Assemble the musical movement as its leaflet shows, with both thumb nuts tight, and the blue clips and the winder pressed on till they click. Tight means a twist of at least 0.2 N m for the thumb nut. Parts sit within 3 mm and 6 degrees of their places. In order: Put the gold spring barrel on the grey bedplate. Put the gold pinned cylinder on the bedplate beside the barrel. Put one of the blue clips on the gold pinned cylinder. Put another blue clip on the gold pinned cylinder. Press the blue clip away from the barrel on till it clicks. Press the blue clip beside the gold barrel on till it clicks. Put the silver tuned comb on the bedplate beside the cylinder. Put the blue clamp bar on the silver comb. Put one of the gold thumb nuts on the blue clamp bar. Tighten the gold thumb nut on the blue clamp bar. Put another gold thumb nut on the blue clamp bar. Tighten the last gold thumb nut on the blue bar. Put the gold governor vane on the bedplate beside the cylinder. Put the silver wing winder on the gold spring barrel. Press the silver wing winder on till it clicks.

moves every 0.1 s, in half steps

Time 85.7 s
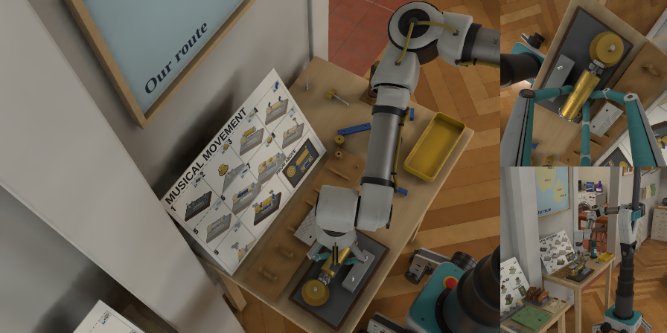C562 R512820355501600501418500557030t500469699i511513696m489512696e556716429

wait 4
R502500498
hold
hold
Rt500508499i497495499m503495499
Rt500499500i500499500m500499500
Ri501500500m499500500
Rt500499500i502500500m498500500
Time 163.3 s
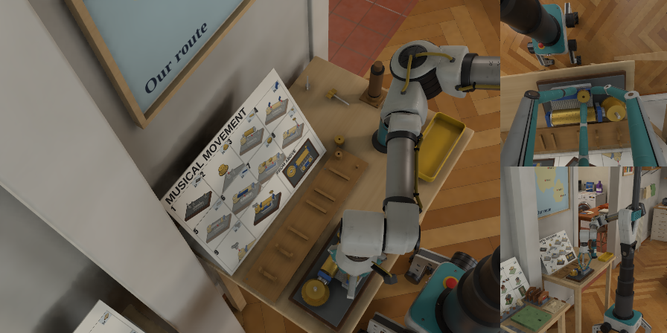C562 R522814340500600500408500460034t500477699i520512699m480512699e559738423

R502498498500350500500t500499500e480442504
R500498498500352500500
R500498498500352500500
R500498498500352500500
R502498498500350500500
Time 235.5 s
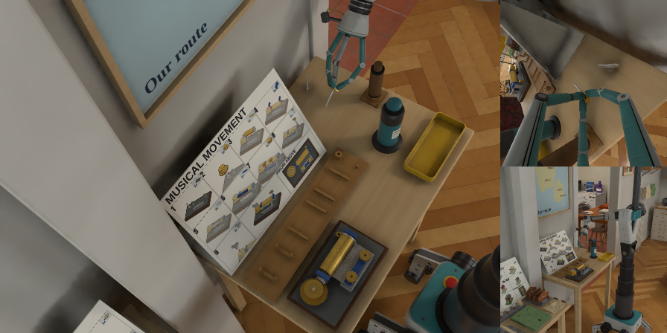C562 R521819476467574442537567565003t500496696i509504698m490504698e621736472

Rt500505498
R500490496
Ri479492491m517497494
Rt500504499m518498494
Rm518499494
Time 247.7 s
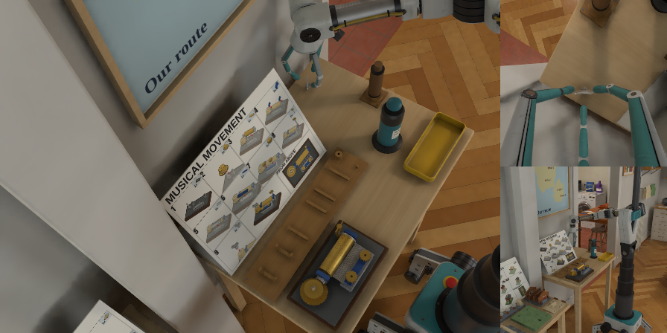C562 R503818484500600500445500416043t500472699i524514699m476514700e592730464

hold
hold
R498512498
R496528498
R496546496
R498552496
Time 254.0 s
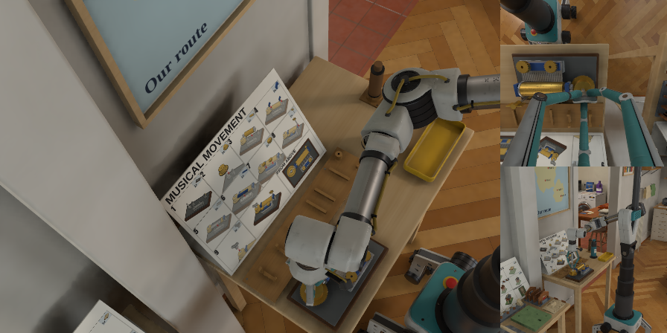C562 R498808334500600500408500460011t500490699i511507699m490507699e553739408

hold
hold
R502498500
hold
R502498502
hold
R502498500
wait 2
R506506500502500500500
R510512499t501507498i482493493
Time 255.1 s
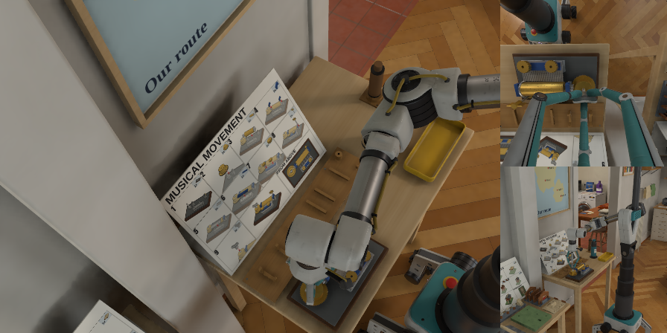C562 R499808335500600500408500460011t500490699i511507699m490507699e554739408

R510516499502500502500
R508516499
hold
R502506498
R502504498t501507497i481492492m517493493
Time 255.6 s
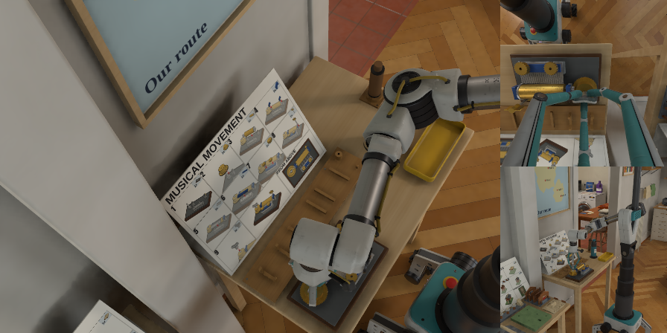C562 R500811335499600501408500460011t500490699i511507699m490507699e554741408

Rt501509497i479491492m520492492
Rt501506498i482492493m517494494
Rt501506498
R502498500t501506498
Rt501506498
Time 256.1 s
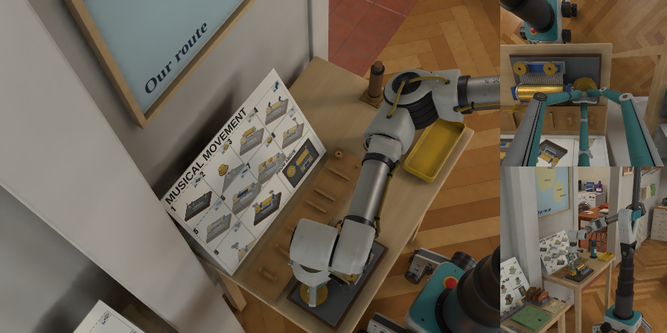C562 R500811335500600501408500460011t500490699i511507699m490507699e554741408

hold
hold
R502504500
R502510500
hold
R502506500
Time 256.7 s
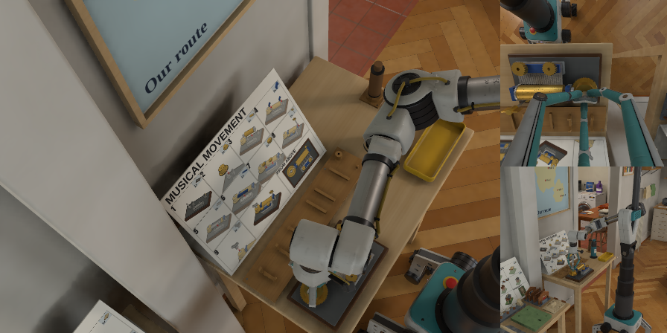C562 R500813335500600501408500460011t500490699i511507699m490507699e555742408

R502502500t501507498i480491492m519493492
Rt501505498i482492493m517494493
Rt501506498i481491492m518493493
Rt501508497i479490491m520492492
Rt501510496i477490490m522491490
Rt501511496i476489490m523491490
Ri478490490
Rt501510497
Rt501510497
hold
Rt500505498i488495496m512496496
Rt500500499i500500501m500500501
Rt500499500i501500500m499500500
Rt500498500i501501500m499500500
Rt500498500i501501499m499501499
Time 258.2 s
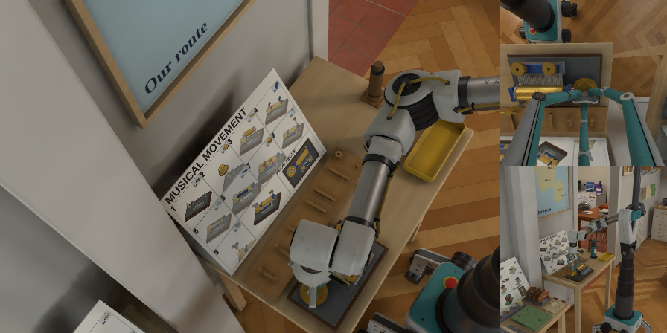C562 R500813335500600501408500460015t500489698i513509699m488508700e555742408

Rt500497500i502501499m498501499
Rt500490501i508504500m492504500
Rt500489501
Ri505502501m494503501
Rt500496500m497501500
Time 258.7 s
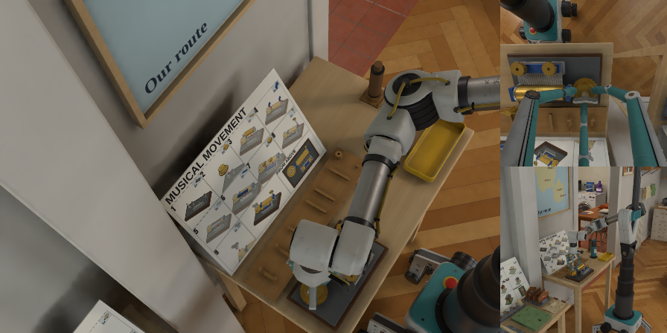C562 R500813335500600501408500460034t500477699i521512699m480512699e555742408

hold
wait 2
R502478498t500502500i497499500m502499500
R502456498t500504500i496498500m504498500
R500424498i496497500m504498500
R498412498t500504500i496497500m504498500
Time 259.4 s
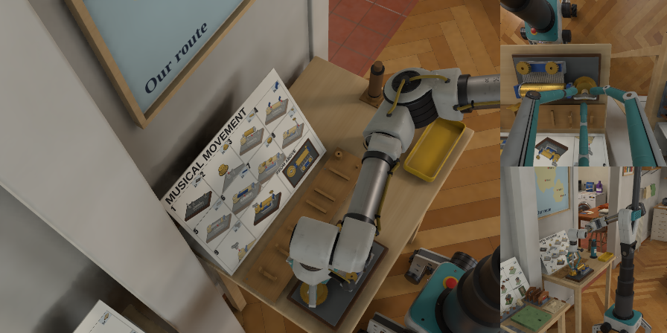C562 R500808335499600501408500460028t500479699i518510700m482510699e554740409

R498440498t500504500i496497500m504498500
R498484498t500504500i495498500m504498500
R500512498t500504500i495498500m504498500
R500516498t500504500i496498500m504498500
Rt500504500i496497500m504498500
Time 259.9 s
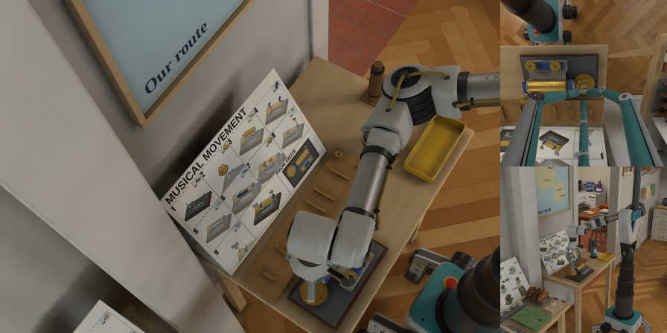C562 R499802335500600501408500460014t500486699i511506700m488507699e553737408

Rt500504500i496497500m504497500
Rt500504500i496497500m504497500
Rt500504500i495498500m504497500
Rt500504500i495498500m504498500
Rt500504500m504498500
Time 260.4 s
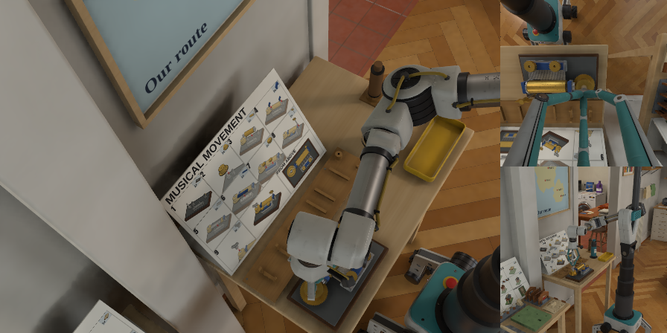C562 R499803335500600501408500460001t500492699i505503700m494503700e553738408

Rt500504501m504498500
Rt500505500
Rt500503499i494496498m505497498
Rt500505498i492495497m508495497
R500502500500498498500t500505498
R500512500
R500518500m508496497
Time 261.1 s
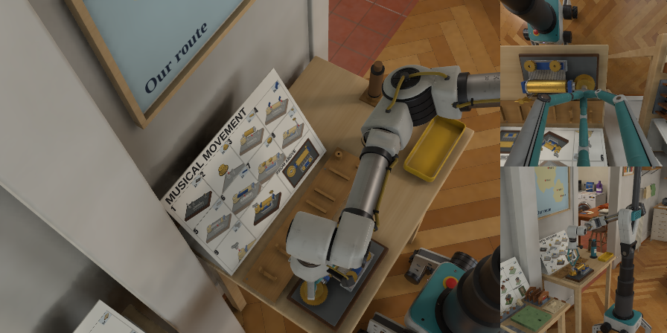C562 R499803335500600501409500459000t500494700i504502700m495503700e553738408

R502522500
R502520500
R502524500500500500500t500513495i484491493m517491492
R502530500t500529486i464479479m537479478
R500534500t500543474i447469460m553470459
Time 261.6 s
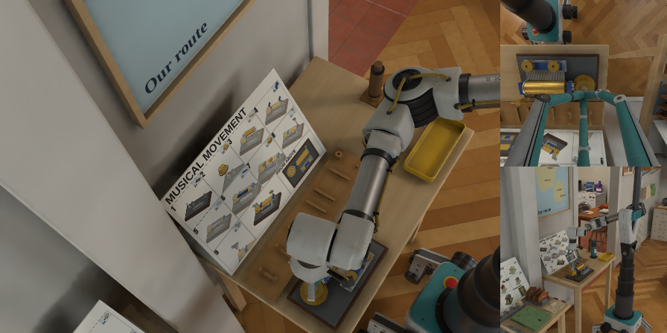C562 R499805335500600500409500459000t500495699i504503699m495502700e553739408

R500536502t500544474i446468458m555469457
Ri447468460
Rt500542476
hold
hold
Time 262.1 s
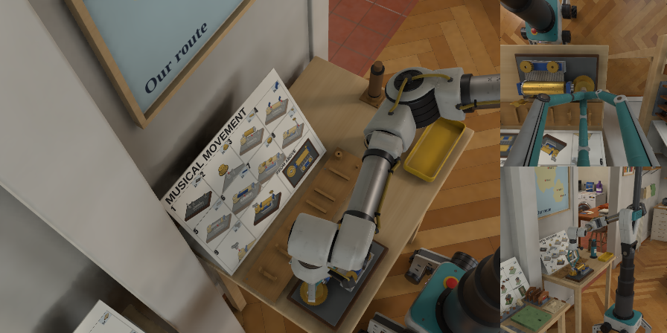C562 R499806334499600500409499458000t500497697i502503697m496502699e553739408

R500516504t500536480i453472467m549472464e500500506
R500500504t500512493i479486487m523487485e499492508
R502476504t500483501i513506500m490507498
R508452503t500473502i525513502m477514500
R524426502e494464525
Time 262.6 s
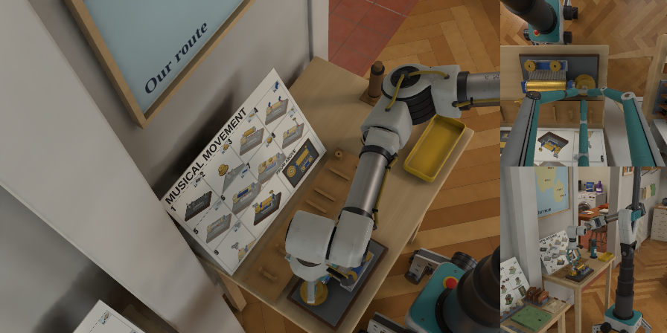C562 R499802335500600500409500459033t500475699i519511699m481511698e553737409

R542416505e493442539
R565408511e492418553
R579404514e497408560
R585406516e500412556
R581414514e504410552
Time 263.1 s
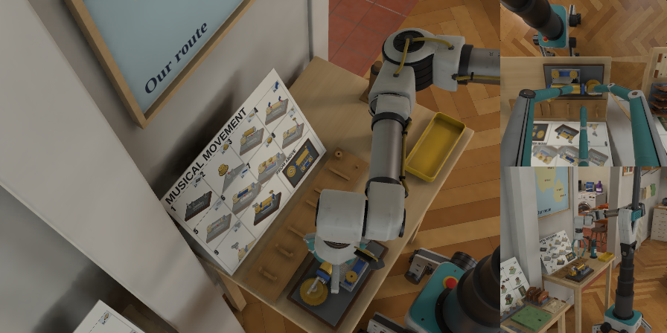C562 R512784337499600500409500459049t500469699i527515699m473515699e552723419

R567430511e505428540
R549448506e504448526
R530468502
R516482501
hold
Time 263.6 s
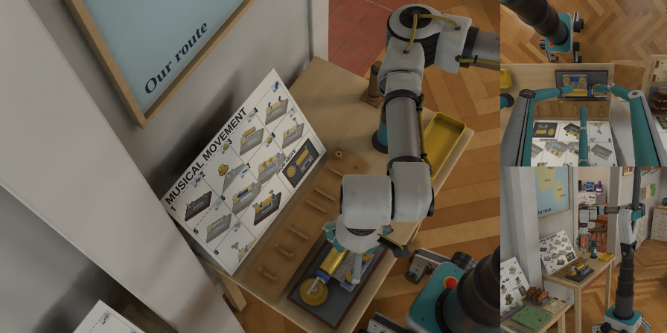C562 R521775339500600500409500459049t500469699i527515699m473515699e553712424

hold
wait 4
R500500496
R500500494
hold
hold
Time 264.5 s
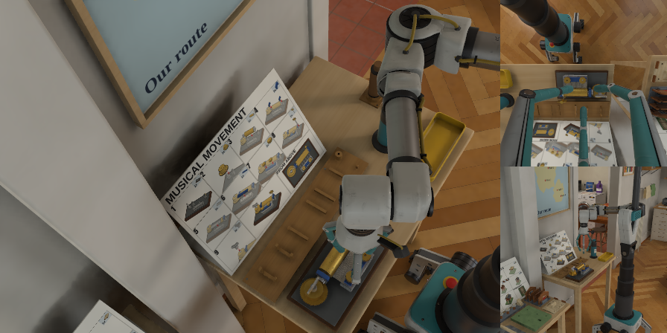C562 R521775339500600500409500459049t500469699i527515699m473515699e552712424

hold
hold
hold
hold
hold
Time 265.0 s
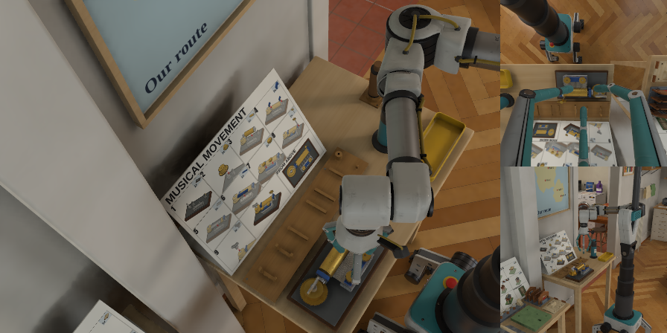C562 R521775338500600500409500459049t500469699i527515699m473515699e552712424

hold
hold
hold
hold
hold
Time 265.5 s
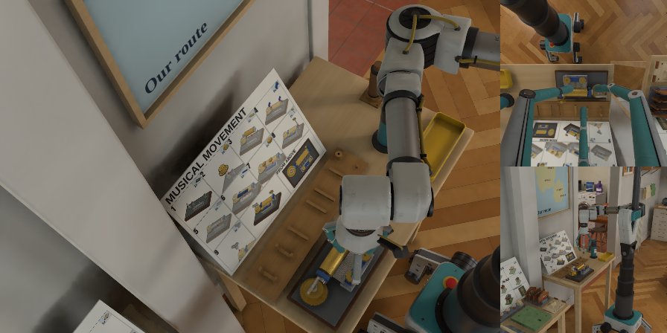C562 R521775339500600500409500459049t500469699i527515699m473515699e552712424

done
